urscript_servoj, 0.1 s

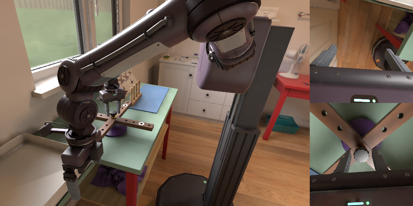R joints 100 -7 -128 70 -56 22 34, 515 40 107, 0 0 -100, 69 72 0, 46. L joints -38 118 9 100 -55 16 117, 424 464 155, 0 0 -100, 0 -100 0, 110. Torso joints 770. Base. Camera 212 782 568, 11 -89 -45, -98 -16 7
servoj([1.7443, -0.1158, -2.2328, 1.2186, -0.9698, 0.3816, 0.5869]) # right
rq_move(148) # right
servoj([-0.6572, 2.0554, 0.1522, 1.7445, -0.9545, 0.2797, 2.0345]) # left
rq_move(0) # left
set_torso([0.770])
set_base([0.000, 0.000, 0.0000])

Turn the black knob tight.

servoj([1.7427, -0.1158, -2.2340, 1.2177, -0.9697, 0.3818, 0.5861]) # right
rq_move(241) # right
